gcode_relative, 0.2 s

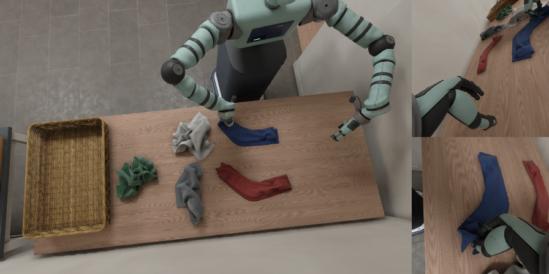R 398 -263 41, -47 -24 -85, 75 39 -53, 1, tips 14 35 103, 18 48 104, 4 49 104. L 609 226 151, 0 0 -100, -64 77 0, 46, tips 13 -10 105, 18 -69 106, 3 -69 106. Base. Camera 700 -414 1186, -19 3 -98, 22 98 -1

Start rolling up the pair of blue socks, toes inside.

T1 G91 G1 X6.3 Y3.8 Z-0.5 A-2.9 B5.3 C0.0 S0.0
T2 G91 G1 X0.0 Y0.0 Z0.0 A0.0 B0.0 C0.0 S45.8
